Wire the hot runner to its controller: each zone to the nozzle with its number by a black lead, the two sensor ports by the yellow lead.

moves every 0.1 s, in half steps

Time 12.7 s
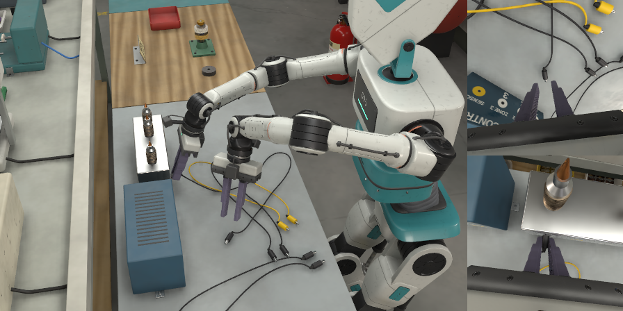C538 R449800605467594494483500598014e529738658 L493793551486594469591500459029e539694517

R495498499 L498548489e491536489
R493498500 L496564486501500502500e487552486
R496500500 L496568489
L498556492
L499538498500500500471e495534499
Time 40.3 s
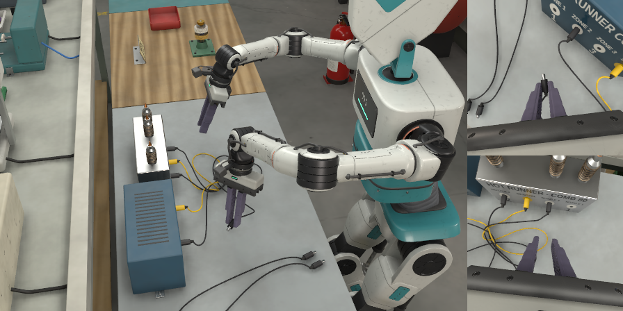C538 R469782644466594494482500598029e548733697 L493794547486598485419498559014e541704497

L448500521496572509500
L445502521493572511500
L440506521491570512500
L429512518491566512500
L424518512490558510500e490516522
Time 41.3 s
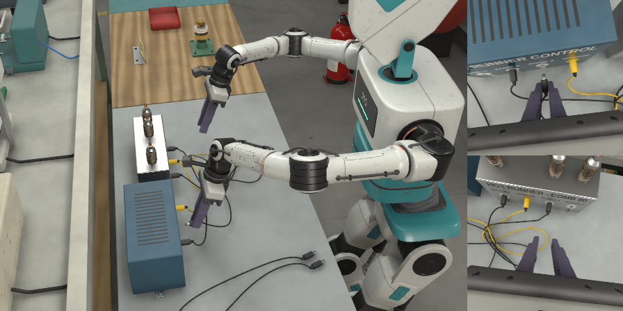C538 R469782644466594494482500598029e548733697 L467800553466594494483501599014e538711504

hold
L497500499
L488500500
L478500499503498501500
L475500496
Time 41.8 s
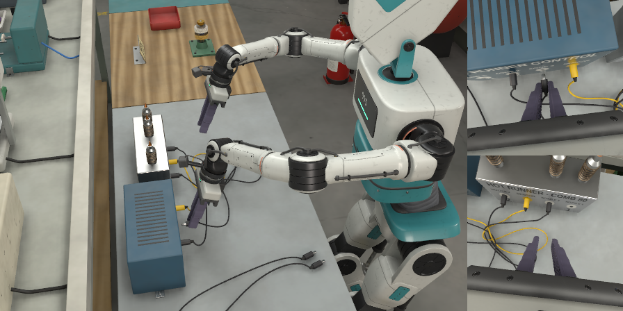C538 R469782644466594494482500598029e548733697 L464800552466594494482500598014e538712505

L479500496
L482500497
L482500497
L479500496
L474500494
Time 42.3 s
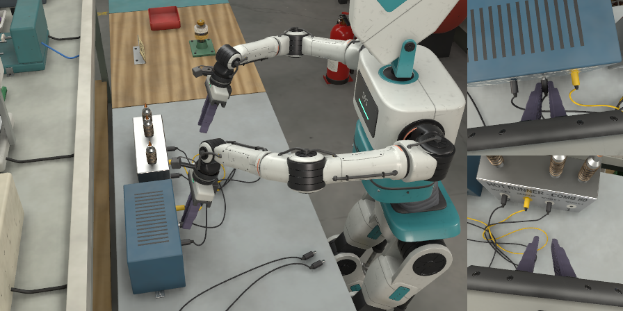C538 R470782644466594494482500598029e548733697 L460800552468594494482500598014e537715508

L471500494
L466500494
L466498494
L471498494
L482498497
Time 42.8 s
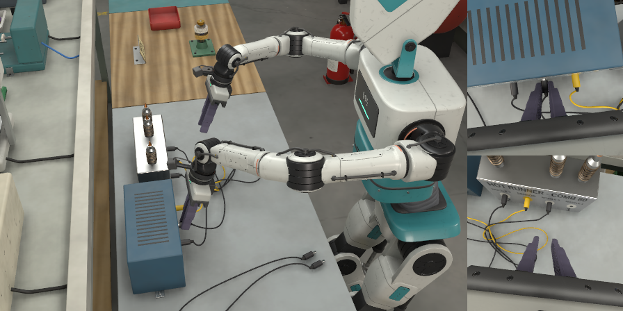C538 R470782644466594494482500598029e548733697 L460800551470595494482500598014e536716510

L495496499
L496496500
L496496500
hold
hold
L490496499
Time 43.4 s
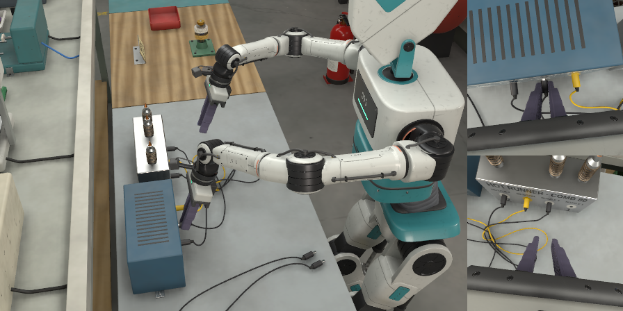C538 R469782644466594494482500598029e547733697 L460800551468594494482500598014e537715508

L483496498
L472496496
L464496493
L463496492
L465496492
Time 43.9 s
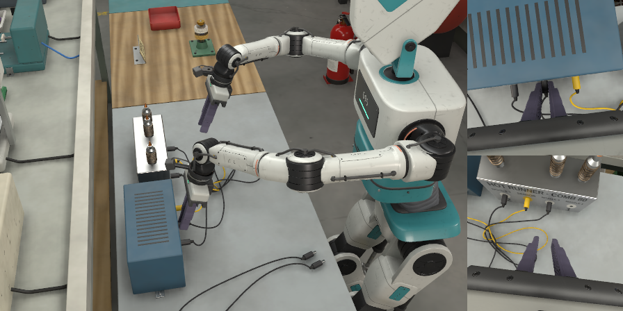C538 R470782644466594494482500598029e548733697 L459800551470595494482500598014e536717511

L487498498e502484492
L503498501e505480481
L505496501
hold
hold
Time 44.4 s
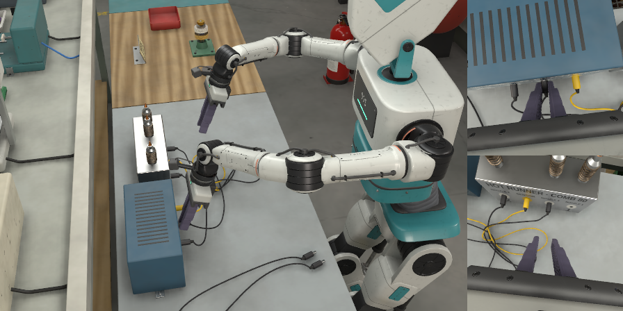C538 R469782644466594494482500598029e547733697 L459800551466594495482499598014e536715508

hold
R514502480502500496500 L498496501500500500515
R531504459502500492500 L496496500
R549508432503500485500
R561512414504500479500
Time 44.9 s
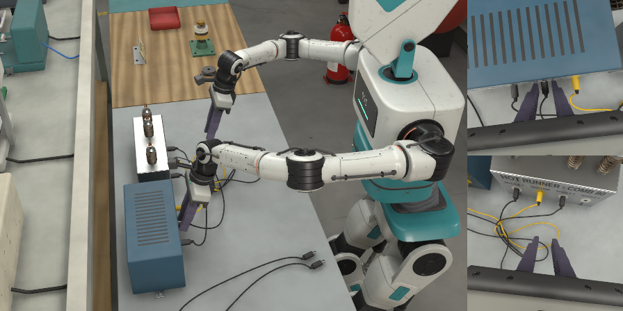C538 R477784633474597495482500598029e544734693 L458800551467594495482499598029e537715509

R568512402506500478500
R571512399505500476500 L502498499
R572512398507498475500 L509480499
R572512398505498476500e462494418 L517460497
R572512398505500476500e467484420 L522442478
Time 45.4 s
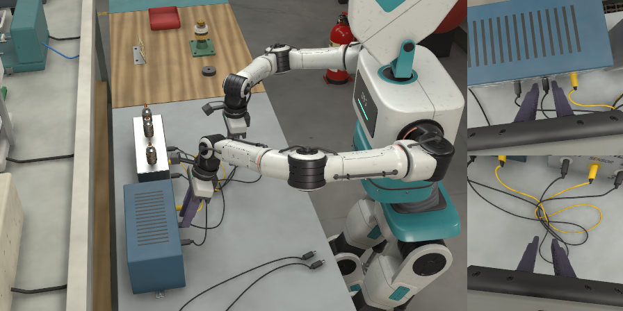C538 R496787605496600500481499598029e533735673 L461794551466594494482499598029e537712507

R572512400505500476500e471476418 L524430454
R572512398505498476500e478484414 L521428432
R572512398503500477500e482488406 L516432419
R572512398502500476500e489490402 L512436414
R571512399505500476500 L509442416
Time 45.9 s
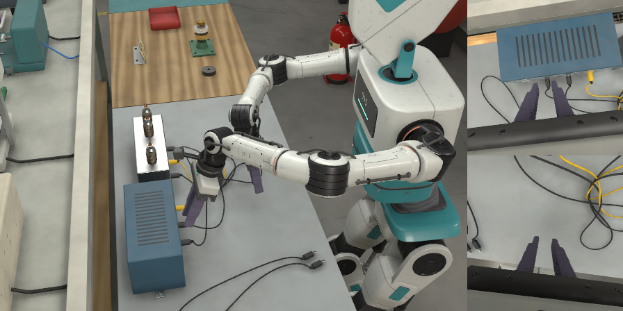C538 R515790577519598504480499598029e526730648 L465775531466594495482499598029e545701490

R568512402503498477500 L507456433
R565512409502498480500 L503472454
R549510430503500485500 L501486478
R533506453501500490500
R517504478499500494500
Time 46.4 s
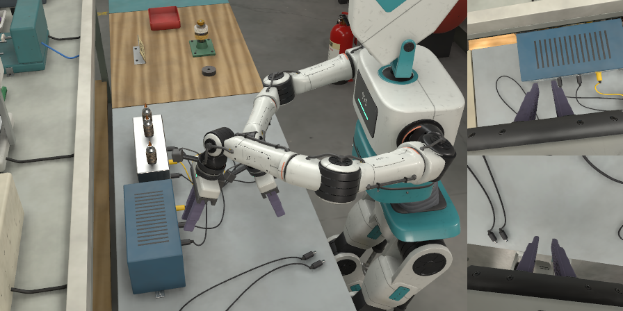C538 R528793558533594508479499598029e529733625 L465770522466594495482499598029e550699483

hold
R499500498
hold
hold
B499500501
L500500500 B499500509
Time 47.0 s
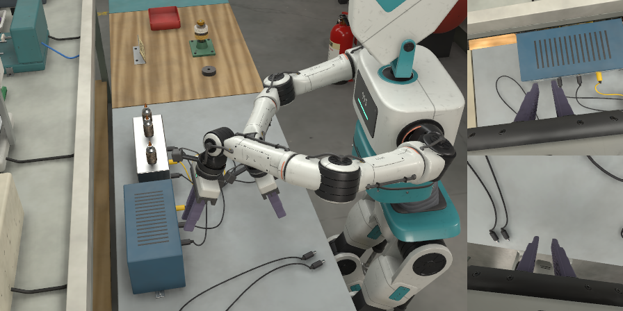C538 R528793557533594507479500598029e530733624 L466770522466594494482499598029e550699483

B500500525
L500500496 B501500542
R501500497 L501500495 B500500555
L502500496 B500500563
B500500565
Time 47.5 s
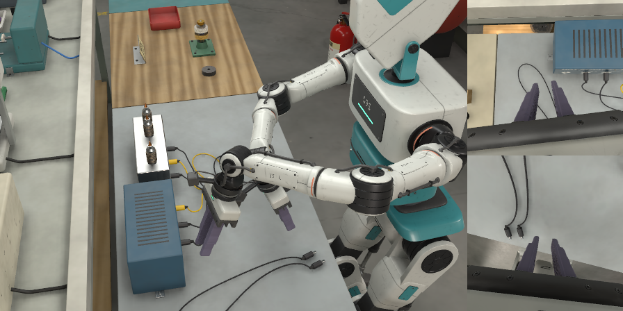C538 R534793543532594512464500593029e525733609 L478770497468594489466499594029e568699473

B500500562
B500500554
B500500542
L499500503 B500500526
hold
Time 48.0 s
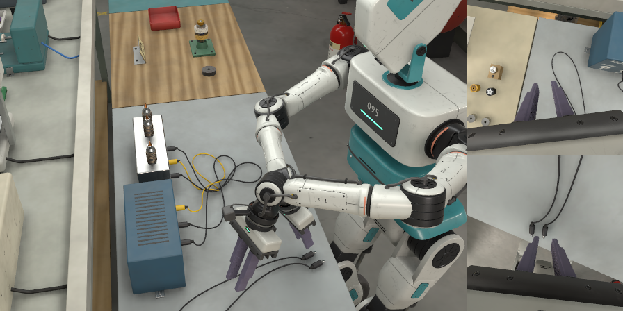C538 R544793528529594518447500585029e522733591 L497770473470594484450499586029e589699465

R499500503 L496500505
L497500502
hold
hold
R500500500
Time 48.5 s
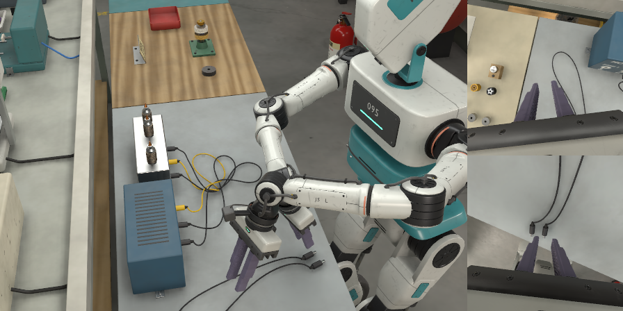C538 R544793528529594518448500585029e522733591 L496770473470594483450499586029e589699466

hold
hold
R506522503
R510548506500502500500
R511564507
R510566506500502500500
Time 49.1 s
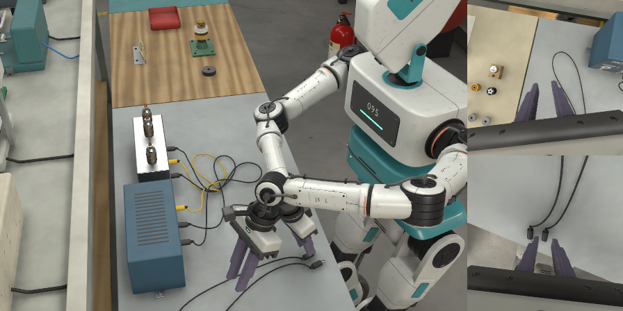C538 R546803529529594518448500586029e522737592 L496770473470594483450499586029e589699465

R506554503
R504538502500502500471
R501518502
R500506500
hold
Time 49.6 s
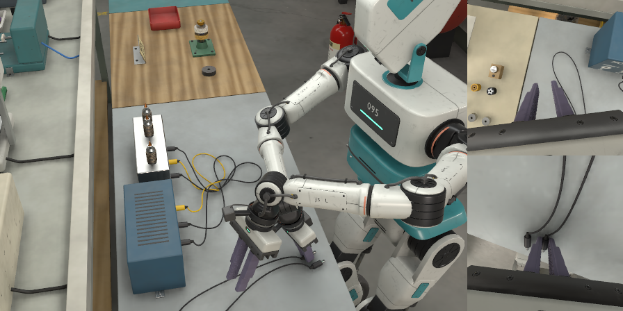C538 R546810530530594518449500586014e523742593 L496770473470594483450499586029e589699465

R500496500
R500478500
R498456501500498500500 L502502503
R488438516496490500500 L515506514502500496500
R474432536491478501500 L532514528506500490500
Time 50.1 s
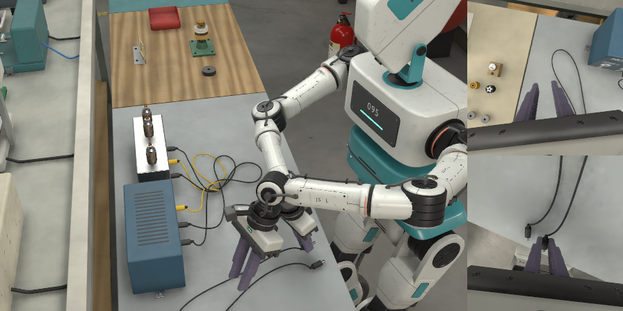C538 R545800532528595516445502583014e521738595 L499771475472595485450499586029e589699465

R456450563488464503500 L551522549511500482500
R442472583485450502500 L569530566514500476500
R435488596483444503500 L580536574516500472500e503502498
R431496600484440505500 L584538576518500471500e497506499
R429500601487438505500 L585538578518500471500e497510499
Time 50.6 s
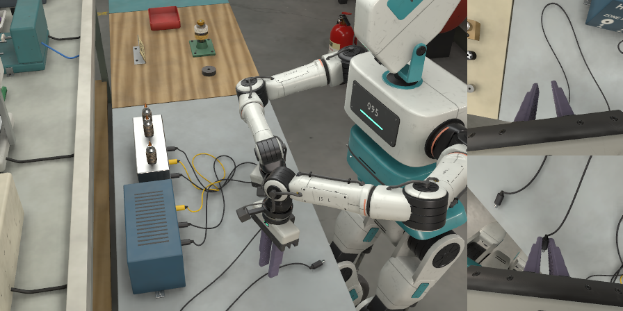C538 R528794556516598512412509546014e509733619 L519779493495600498449499586029e590701464

R428500600487438505500 L585538578518500471500e495518499
R431500600488438507500 L585538578517500469500e493520500
R431500600491438508500 L585536578518500471500e491522501
R429500601493438508500 L581536576518500471500e493526500
R429500601493438508500 L574532568515500475500e491528501
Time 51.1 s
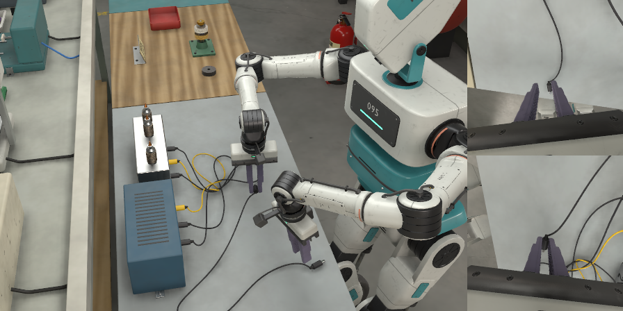C538 R510794584503600508401504489014e509730651 L542790514521597513449500586029e588706464

R431500600493436508500 L556524553512500481500e490520503
R431500600496436509500 L536516534508500486500
R429500601500436512500 L519508517505500493500
R429500601500436512500
R429500601501438513500
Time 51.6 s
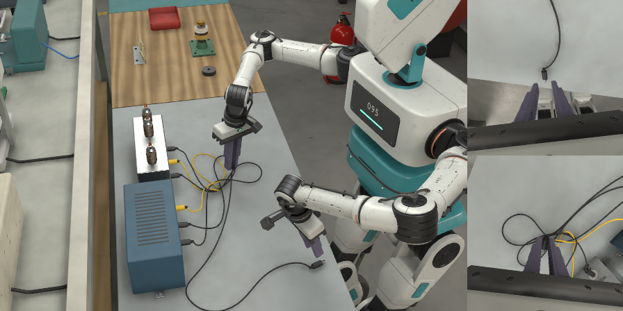C538 R491794612490599502424494435014e520726679 L549793520529594517449500586029e587710464

R429500601504438514500
R431500600505436513500
R430500599506436515500
R428500600507438517500
R428500600509440516500
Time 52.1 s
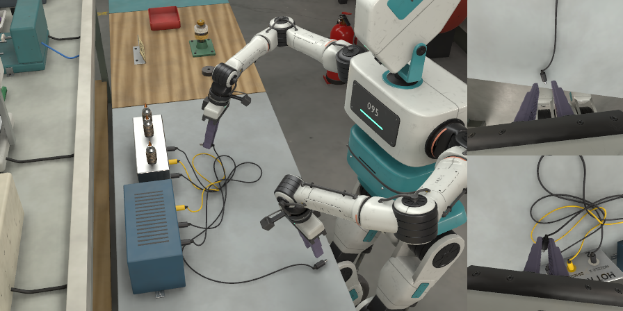C538 R472794640476597497474491404014e536722697 L549792520529594518449500586029e587710464

R430502594511442515500
R428506588512446516500
R426512571511454515500
R426518552509464511500
R436520526507478508500
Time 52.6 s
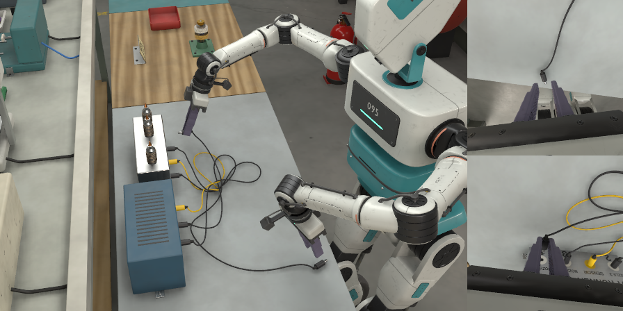C538 R453797660467594494516499401014e541722700 L549792520529594517449500586029e587710464

R454520504
R476514495
hold
hold
hold
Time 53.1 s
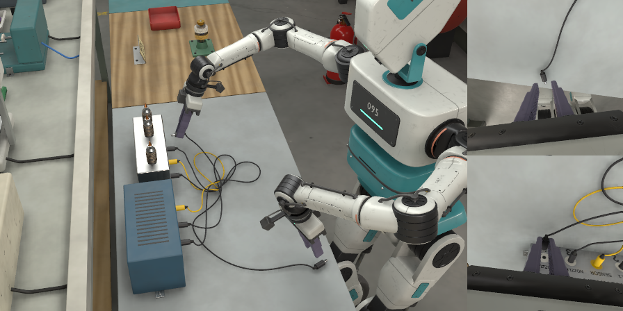C538 R448800659466594494517500401014e537724697 L549792520529594517449500586029e587710464

hold
R489500493500498500500 L507502500500490500500
R477498488 L516500500500482500500
R474498487 L513500499500486500500
R477500492
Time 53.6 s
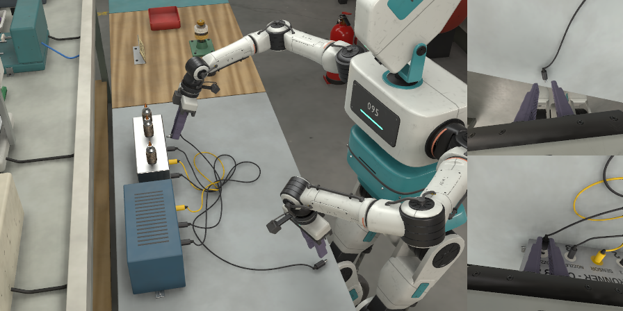C538 R444799657467594494518500402014e534725695 L551793520528594520442500581029e590710462

R480500498
R482500497
R481498495e486494487
R475498493e485494486
R471498494e486502485
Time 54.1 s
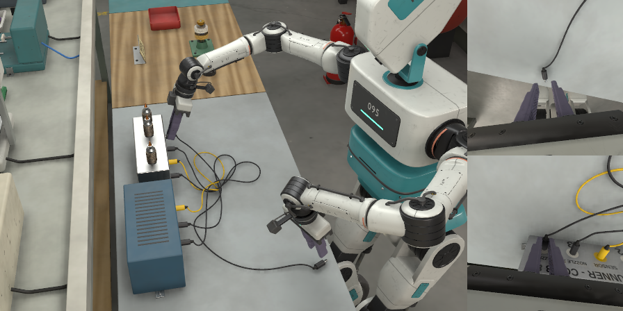C538 R441800657468595494518500402014e530725691 L551793520528594520442500581029e590710462

R465500492499500505500
hold
hold
R487498498 L496502500
R500498500
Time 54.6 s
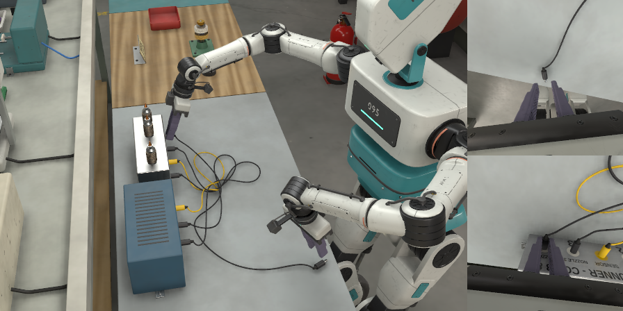C538 R440800657468595494518500402014e529725690 L551793520528594520442500581029e590710462

R503498501
hold
R502498499
hold
R502498499500500500515 L500504500
R499498498 L506524503
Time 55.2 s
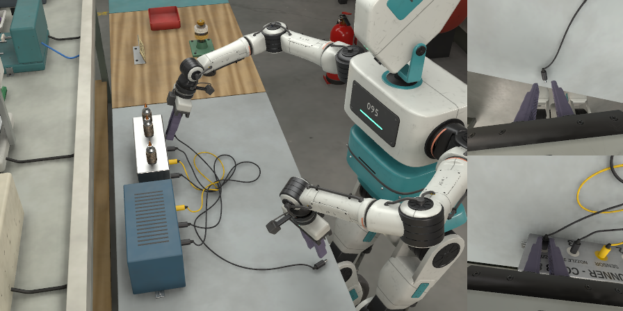C538 R440800657466594494518500402018e531725692 L551793520528594520442500581029e590710462

R496498498 L511546507
L512562509500502500500e492526502
R497502499 L509566508e488524507
L506556506
L504538502500500500471
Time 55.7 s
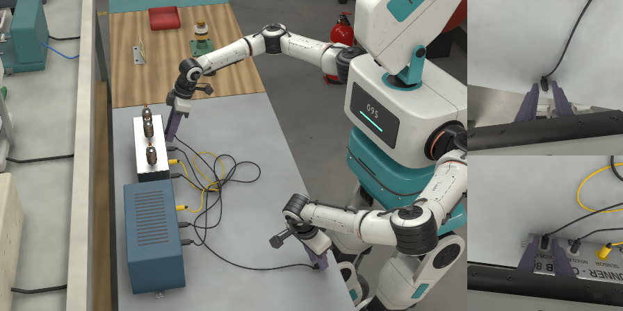C538 R439800656466594494518500402029e530726691 L554809522528594520443500582029e588717463

L500516500
L500506500
hold
hold
hold
R503496501 L500496500
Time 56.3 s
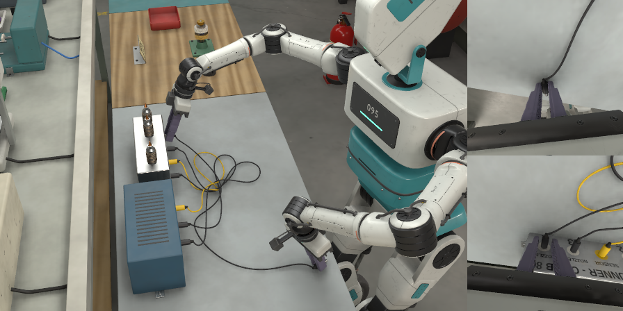C538 R439800656466594494518500402029e530726691 L554810522528594520443500582014e587718464

R511480503 L500476500
R524462505e518478519 L497454499498496501500
R547448510 L486438499494484501500
R571444514 L471434498489468502500
R587452519 L455452498484452500500
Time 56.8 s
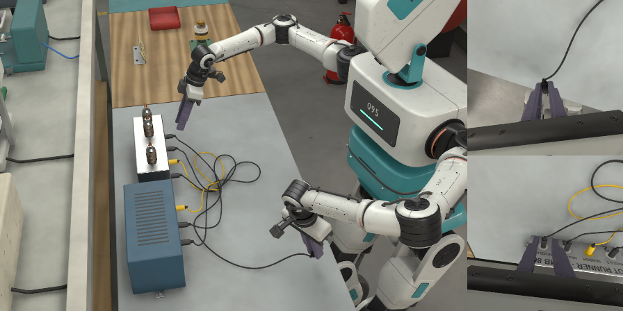C538 R452788659465594494518500402029e538721698 L549796522524595518429504571014e589711463

R591458517 L443474498480440502500e482470517
R575470514 L438488497480434505500e478470522
R553482511 L437494495481432507500e480474521
R526492506 L438498497485432506500e480482521
R508498502 L438500497486432508500e480486521
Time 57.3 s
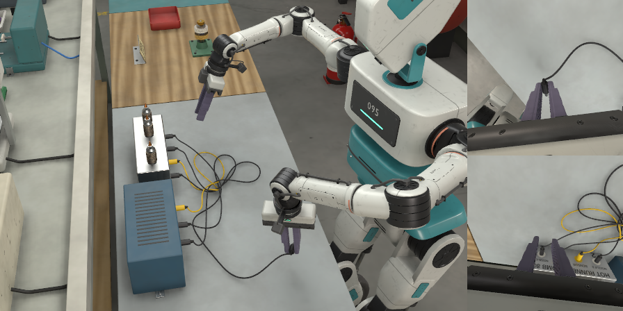C538 R466782661466594494518500402029e552718706 L533794521510599513401508515014e583704469

L438502497488432507500e479486524
L438500497491430508500e479486524
L440500496492430509500e481486523
L438500497494432513500e482484524
L438500497496432514500
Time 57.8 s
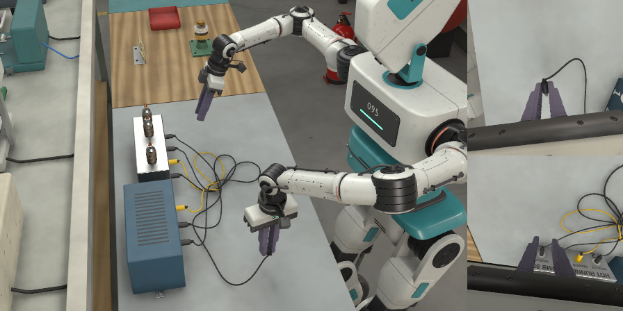C538 R466782661466594494518500402029e552718706 L516794521494600506412498452014e577700476

L438498497498430513500
L440500496501430513500
L441500497504432514500
L438500497505432516500e479496528
L436500498506432515500e480492533
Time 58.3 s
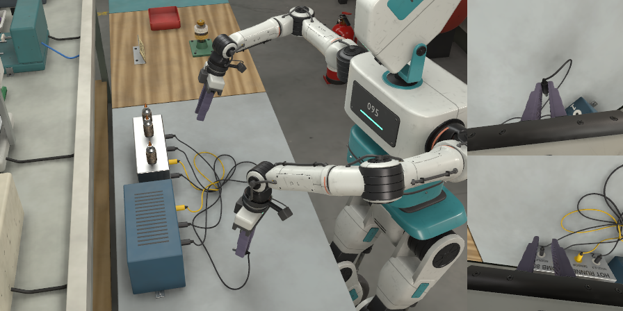C538 R466782661466594494518500402029e552718706 L499794520480598500460492409014e572700483

L433502497507432517500e478500534
L430506495510434517500e476508535
L423514491511440519500
L418518490510448517500
L432522491506468510500
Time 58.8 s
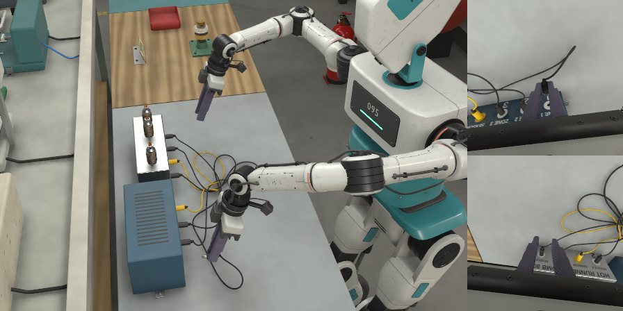C538 R466782661466594494518500402029e552718706 L478797518468594494515499401014e565704493

L451520491503488505500
L475512493
hold
hold
L500498500
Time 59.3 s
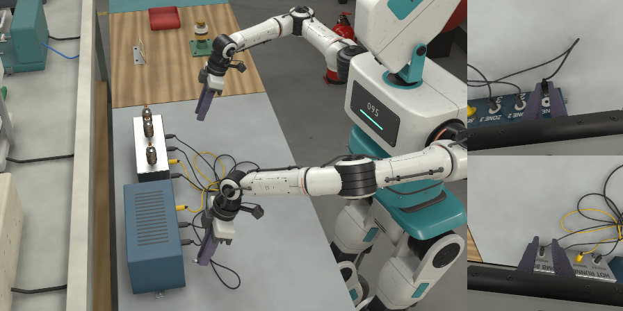C538 R466782661466594494518500402029e552718706 L474800518466594494517500401014e562710496

L497500499
L485500502
L475500501500498500500
L472500500
L477502497
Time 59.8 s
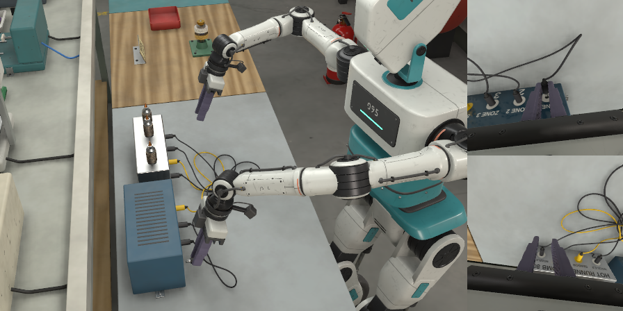C538 R466782662466594494518500402029e552718706 L469799518467594494518500402014e561713501

L479500496
L481500495
L481500495
L475498493
L471498494
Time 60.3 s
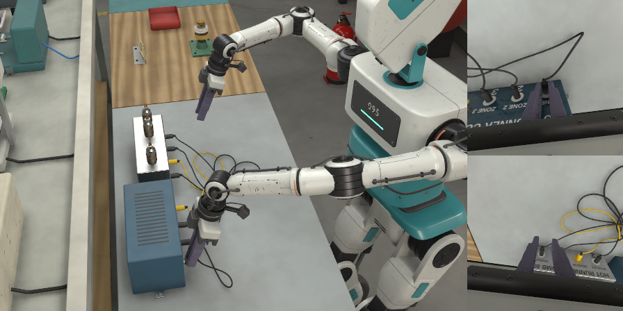C538 R467782661466594494518500402029e552718706 L466800517469595494518500402014e559718507

L465500492
L468500493
L475500493
L488500495
L502500499
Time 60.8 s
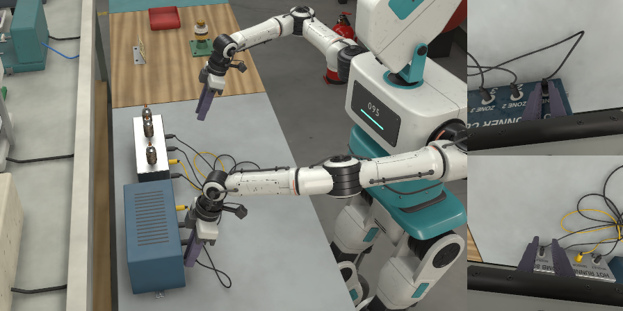C538 R466782662466594494518500402029e552718706 L465800517468595494518500402014e558721509

L504498500
L503498501
hold
hold
L498498501500500500515
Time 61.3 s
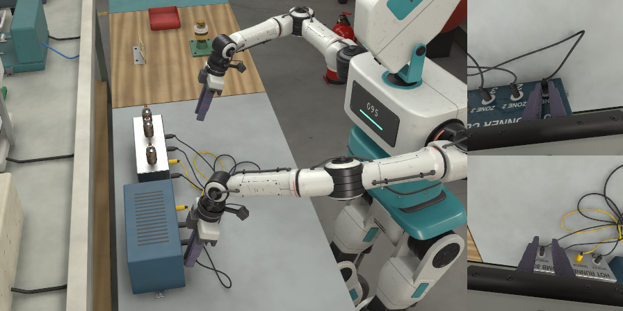C538 R466782661466594494518500402029e552718706 L465800517466594494518500402014e559718506

L495498499
hold
hold
hold
L501498502
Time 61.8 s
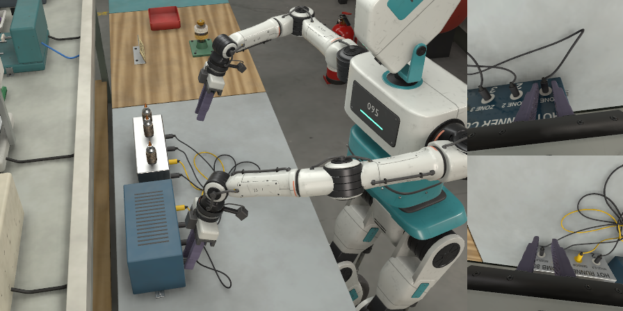C538 R466782661466594494518500402029e552718706 L464800517467594494518500402029e558719507

L508482502e505472488
L521464504
L543452507
L563448512500500500540
L578448515502500499540
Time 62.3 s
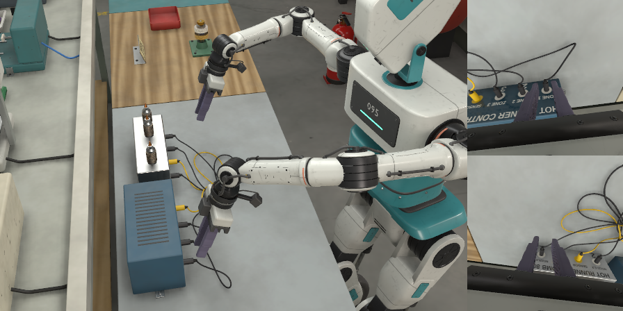C538 R466782661466594494518500402029e552718706 L475789519466594494518500402029e563705497

L589452518502500499540e546418452
L593458517501500497540e548422463
L590464519501500497540
L571474514501500497531
L547484510
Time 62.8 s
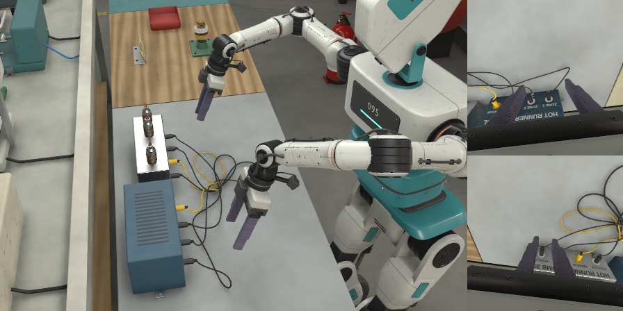C538 R466782661466594494518500402029e552718706 L496779522466594494518500402090e575686487

L524492505
hold
hold
hold
hold
